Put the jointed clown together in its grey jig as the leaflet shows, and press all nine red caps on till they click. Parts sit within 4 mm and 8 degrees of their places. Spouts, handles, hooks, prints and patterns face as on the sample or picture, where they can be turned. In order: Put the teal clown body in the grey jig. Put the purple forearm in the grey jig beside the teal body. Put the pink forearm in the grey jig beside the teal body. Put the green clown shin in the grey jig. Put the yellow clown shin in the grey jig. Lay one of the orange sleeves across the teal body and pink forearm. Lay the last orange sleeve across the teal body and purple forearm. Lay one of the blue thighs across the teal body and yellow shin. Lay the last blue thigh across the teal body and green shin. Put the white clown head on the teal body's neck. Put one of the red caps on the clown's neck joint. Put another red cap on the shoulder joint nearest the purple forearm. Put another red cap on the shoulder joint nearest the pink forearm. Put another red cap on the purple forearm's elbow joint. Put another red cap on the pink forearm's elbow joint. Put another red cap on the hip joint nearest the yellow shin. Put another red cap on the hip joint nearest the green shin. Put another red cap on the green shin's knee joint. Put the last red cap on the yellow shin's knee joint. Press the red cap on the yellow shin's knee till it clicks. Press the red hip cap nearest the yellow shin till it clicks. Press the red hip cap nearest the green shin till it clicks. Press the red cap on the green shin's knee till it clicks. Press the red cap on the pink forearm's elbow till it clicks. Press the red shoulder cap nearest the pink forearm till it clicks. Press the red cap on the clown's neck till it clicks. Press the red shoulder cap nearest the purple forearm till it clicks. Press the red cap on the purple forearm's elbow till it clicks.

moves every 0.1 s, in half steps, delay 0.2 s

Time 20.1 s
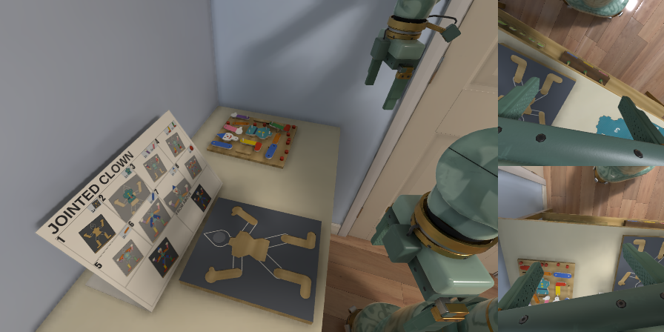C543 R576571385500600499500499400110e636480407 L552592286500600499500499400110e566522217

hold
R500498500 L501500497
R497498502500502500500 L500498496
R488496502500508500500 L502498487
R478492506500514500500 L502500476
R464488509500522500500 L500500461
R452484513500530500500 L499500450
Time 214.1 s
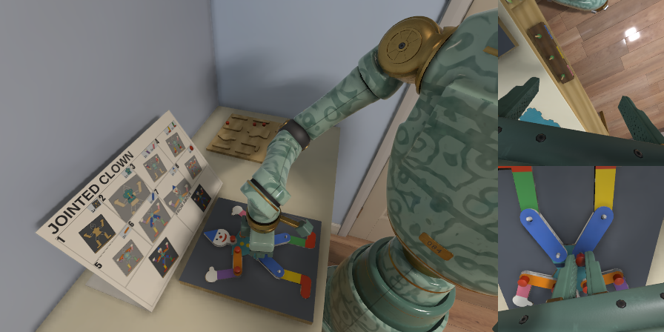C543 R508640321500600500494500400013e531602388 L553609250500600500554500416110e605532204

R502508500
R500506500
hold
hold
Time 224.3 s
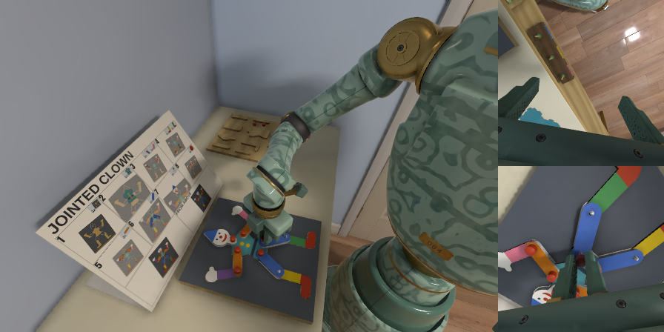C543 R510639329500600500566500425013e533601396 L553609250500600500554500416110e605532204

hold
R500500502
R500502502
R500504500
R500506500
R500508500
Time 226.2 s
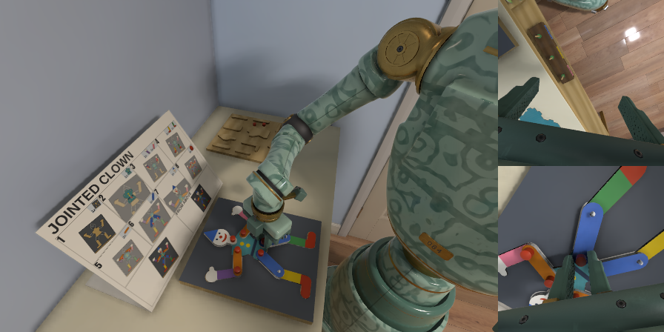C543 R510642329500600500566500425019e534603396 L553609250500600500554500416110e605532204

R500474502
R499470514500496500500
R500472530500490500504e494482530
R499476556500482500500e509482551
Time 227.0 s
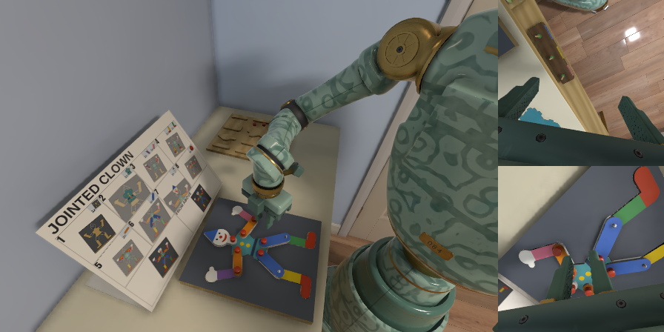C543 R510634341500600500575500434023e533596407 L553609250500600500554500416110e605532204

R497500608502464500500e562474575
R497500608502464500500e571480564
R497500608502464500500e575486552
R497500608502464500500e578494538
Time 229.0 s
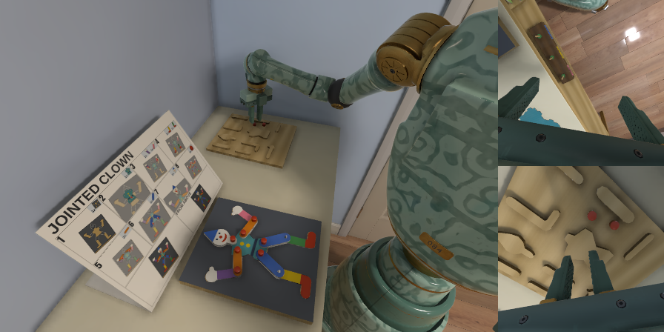C543 R506634455500600499582501557023e572593432 L553609250500600500554500416110e605532204

R501530520
R500524506500498500500
R502516500
R502508500
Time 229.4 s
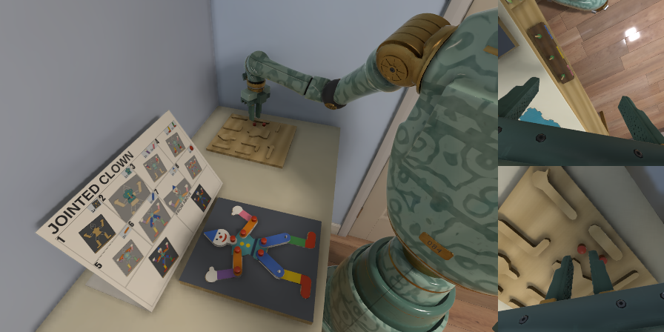C543 R506640465500600500575500566023e569593431 L553609250500600500554500416110e605532204

hold
hold
R500500498
R500502498
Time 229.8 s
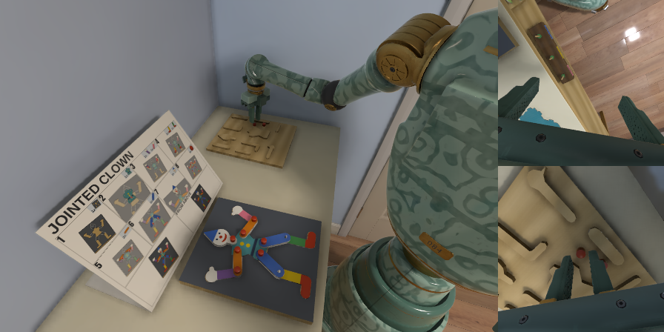C543 R506642466500600500575500566023e568594431 L553609250500600500554500416110e605532204

R500506500
R502512500
R502518500
R502518500
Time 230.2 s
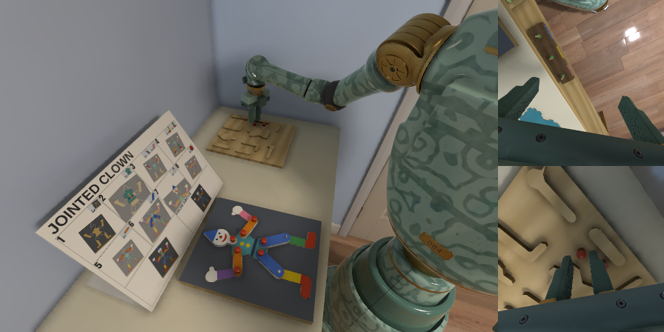C543 R506643466500600500575500566023e568594431 L553609250500600500554500416110e605532204

R500514498
R500510500
R500506500
hold
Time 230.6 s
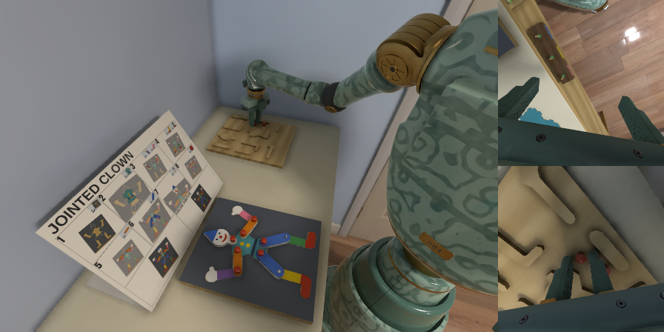C543 R506647465500600500575500566023e568595430 L553609250500600500554500416110e605532204

hold
R502500500500500500477
hold
hold
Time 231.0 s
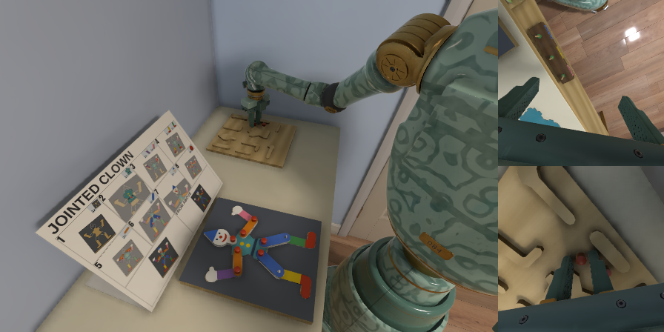C543 R506647465500600500575500566020e568595430 L553609250500600500554500416110e605532204

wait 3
R500492500
R500484500
R500474500
R500468498
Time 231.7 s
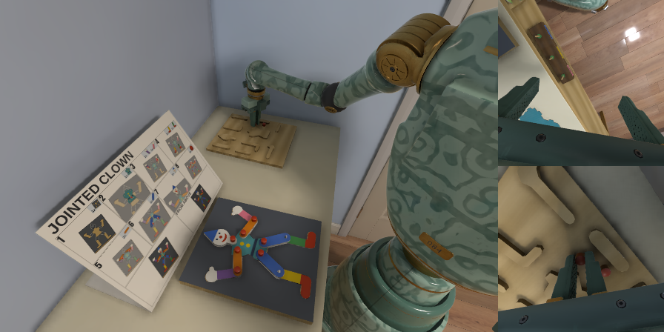C543 R506646465500600500575500566013e569595430 L553609250500600500554499416110e605532204

R503464486e504498502
R506466468
R507472442
R510480420
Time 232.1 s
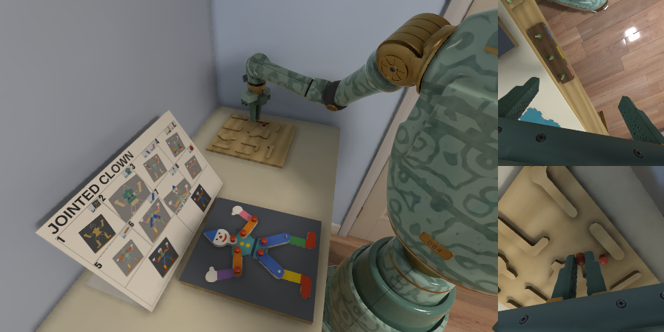C543 R506639463500600500575500566013e569594431 L553609250500600500554499416110e605532204

R511492402
R509498392e528510491
R510500388e522508493
R510502386498500498500e514504497
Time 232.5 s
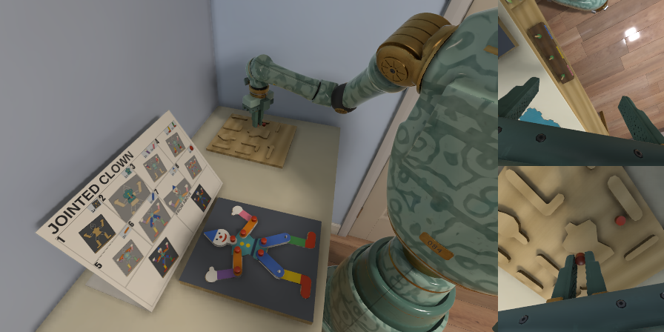C543 R508636446499600501575500566013e576596430 L553609250500600500554499416110e604532204

R508502386e506502498
R508500386e498500500
R508500386e490500501
R508500386e480500501
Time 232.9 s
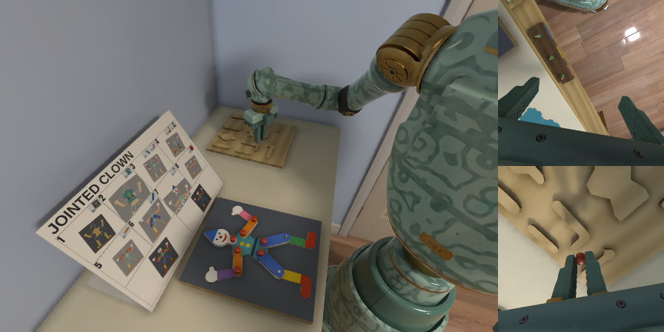C543 R510636422500600501575499566013e579597428 L553609250500600500554499416110e604532204

R508500386e470500500
R508500386e460498498
R512502386e452500496
R514500389e444502489
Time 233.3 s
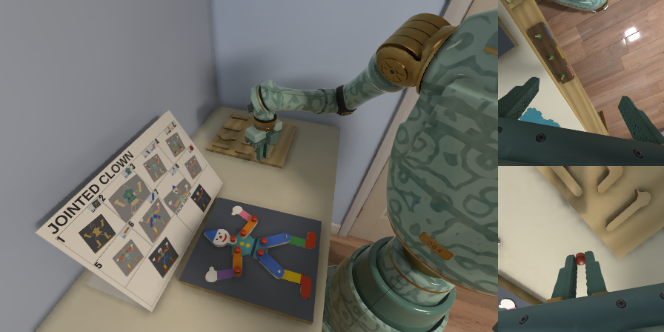C543 R511636398500600501575499566013e575597429 L553609250500600500554499416110e604532204

R516500389e437504483
R516500391e431506475
R520500389e430510462
R524498389e430514450
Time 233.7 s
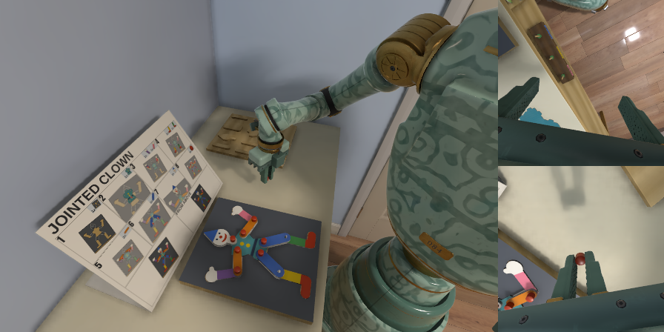C543 R514636375500600501575499566013e564597427 L553609250500600500554499416110e604532204

R528498387e427508444
R530500391e427506438
R529502399e433504437
R528504411e447506435
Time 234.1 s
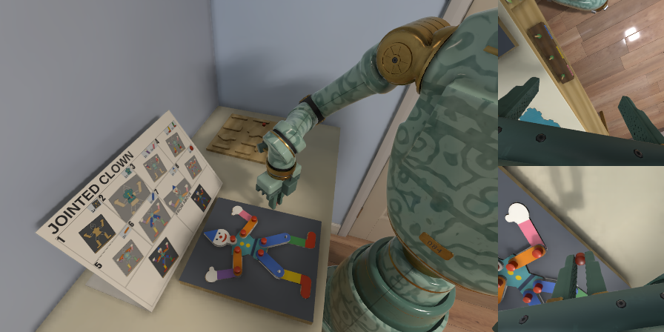C543 R519636351500600501575500566013e548599417 L553609250500600500554499416110e604532204

R521506435
R514510459
R507512478
R502510492
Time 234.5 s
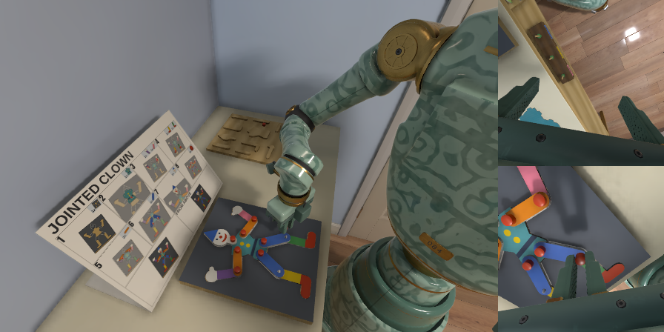C543 R524637335500600500575500567013e537600405 L553609250500600500554499416110e604532204

R500508498
R502506500
hold
R500500500
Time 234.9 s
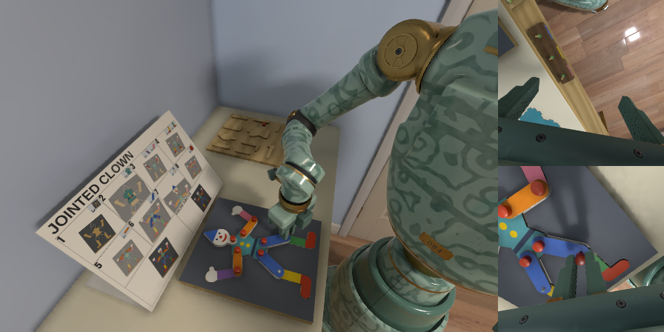C543 R525639333500600500575500567013e538602402 L553609250500600500554500416110e605532204

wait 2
R502500500
R502502500
R502504500
R500506500
R500508500
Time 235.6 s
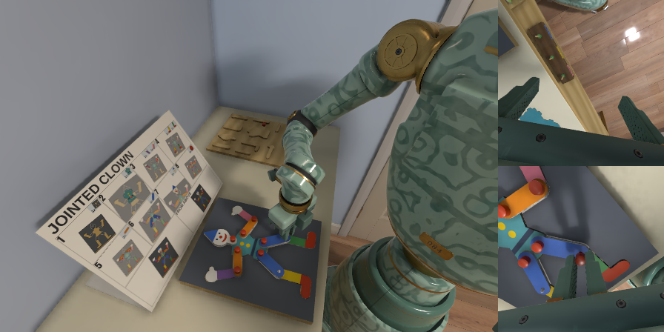C543 R525640333500600500575500566013e539603402 L553609250500600500554500416110e605532204

R500510500
R500508500
R502504502
R502502502
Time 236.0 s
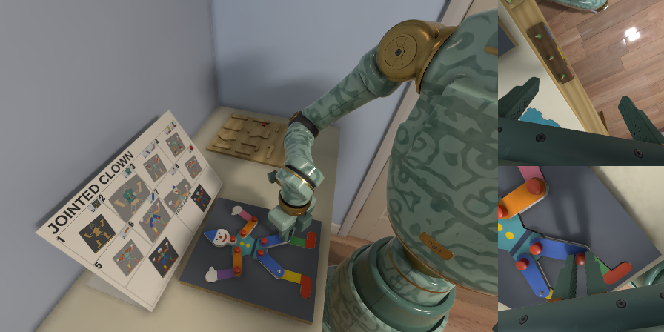C543 R525642333500600500575500566013e540604402 L553609250500600500554500416110e605532204

hold
R500500500
hold
R500500500500500500510
R500500500500500500506
hold
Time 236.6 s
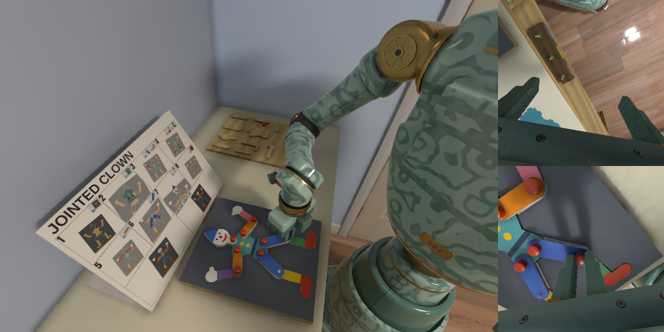C543 R525642333500600500575500566013e541604402 L553609250500600500554500416110e605532204

hold
hold
R500494500
R500490500
R500486502
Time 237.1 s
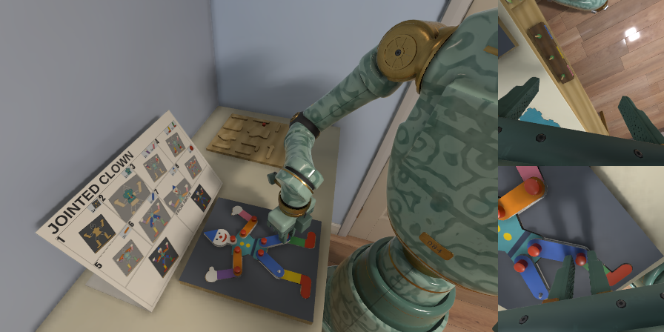C543 R525642333500600500575500566019e541604402 L553609250500600500554500416110e605532204

R500482504500502500500
R493478514500504500500e489488511
R486478531502508500504e493482526
R483484559502514500500
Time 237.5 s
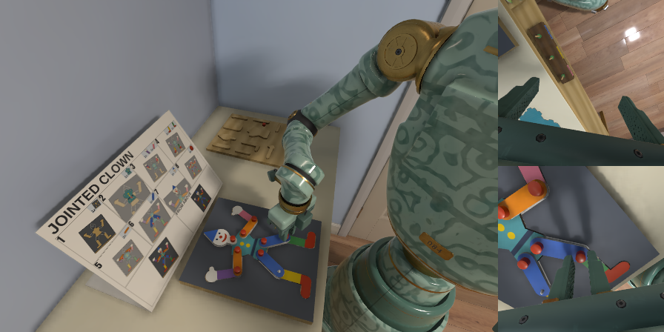C543 R525640333500600500575500566019e538602402 L553609250500600500554500416110e605532204

R480488581502518502500
R481494599502522502500e534460588
R480498611502526502500e549456593
R484500613502526500500e556450589
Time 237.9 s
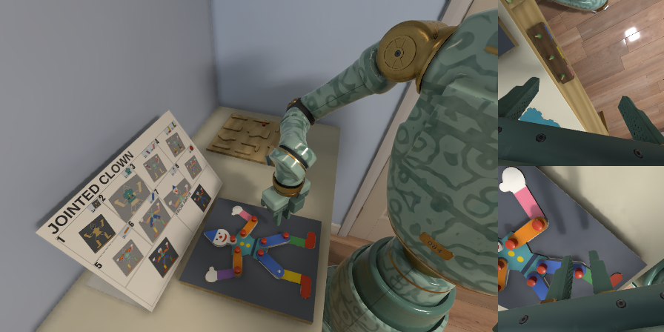C543 R521636344500600501581500559023e539597413 L553609250500600500554500416110e605532204

R486500615502526500500e562450581
R488498614502526502500e573458566
R490500614504526502500e584474548
R494500614504526500500e588486532
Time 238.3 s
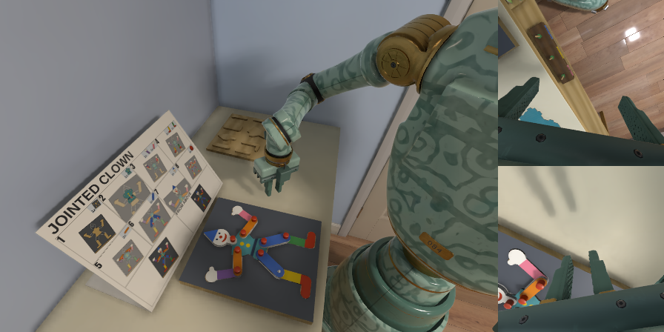C543 R517636368500600501591500542023e551587431 L553609250500600500554500416110e605532204

R496502616504526500500e585492522
R498502618504526500500e581496514
R498500616504526500500e572500506
R500500616504526500500
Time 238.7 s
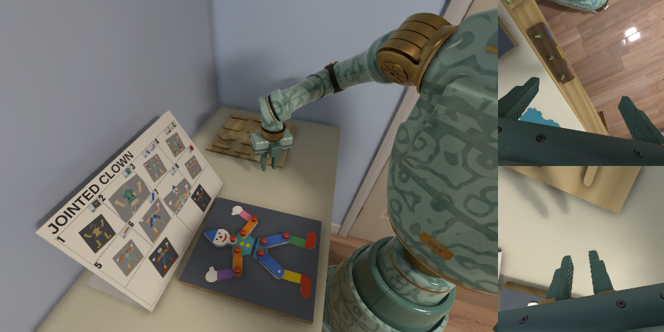C543 R515636393499600503597500524023e569583440 L553609250500600500554500416110e605532204

R502502618504528500500
R502502618504528500500
R502502616504528500500e528502495
R502502614502526498500e516506495
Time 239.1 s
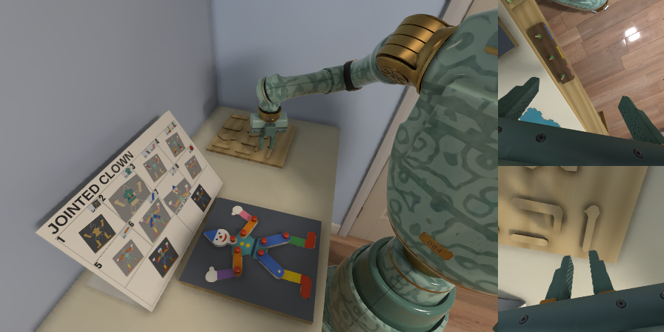C543 R515636418500600505600500505023e582582441 L553609250500600500554500416110e605532204

R502502616502526498500
R502506614504526500500
R505510608504526500500
R505516592502522500500
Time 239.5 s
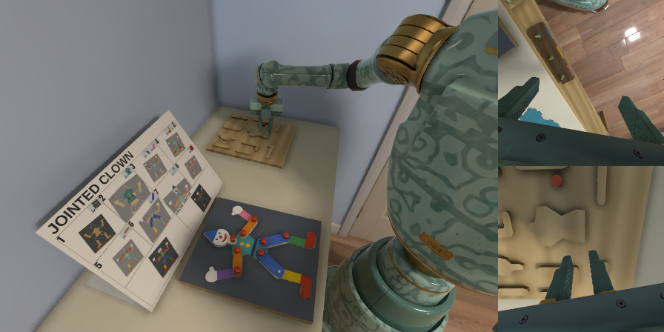C543 R515636442501600506599500486023e586582440 L553609250500600500554500416110e605532204

R504518572502518498500
R502520544
R503522520502506500500e493518490
R504518506
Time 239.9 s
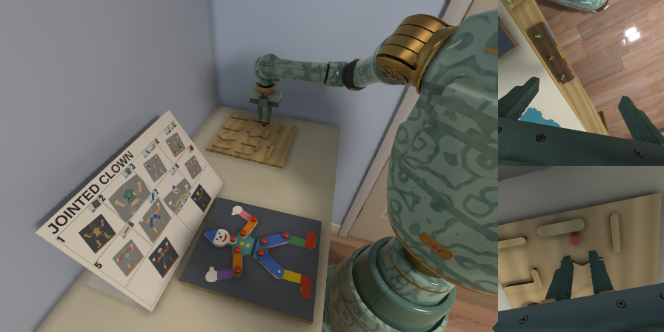C543 R515638462503600508595500470023e584581441 L553609250500600500554500416110e605532204

R502512500
hold
hold
hold
